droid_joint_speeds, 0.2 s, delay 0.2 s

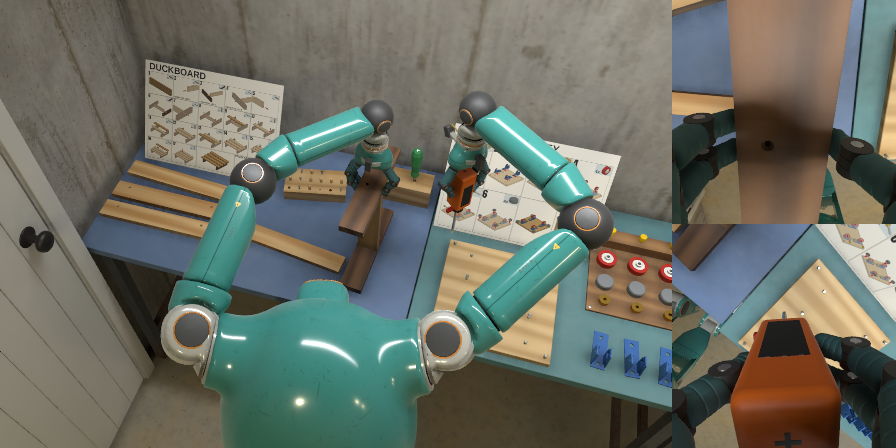R joints 119 81 -91 99 117 -98 99, 418 -298 363, -2 -1 -100, 54 -84 -1, 35, tips 0 -25 144, 12 27 146, -12 27 146. L joints 114 13 -80 51 107 -93 131, 488 -101 276, 0 1 -100, -34 -94 -1, 53, tips 0 35 144, 12 -35 146, -12 -35 146. Torso joints 488. Base. Camera -501 -58 1483, 59 3 -81, 3 -100 -1

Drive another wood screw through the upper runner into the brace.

[0.00, 0.01, 0.00, 0.03, 0.00, 0.00, 0.01, 0.84, 0.000, 0.000, 0.000, 0.000, 0.000, 0.000, 0.000, 0.000, 0.000, 0.03, 0.02, 0.03, 0.00, 0.01, -0.04, 0.00, 0.55, 0.000, 0.067, 0.010, 0.000, -0.058, 0.005, 0.000, -0.058, 0.005, 0.001, 0.000, 0.000, 0.00]
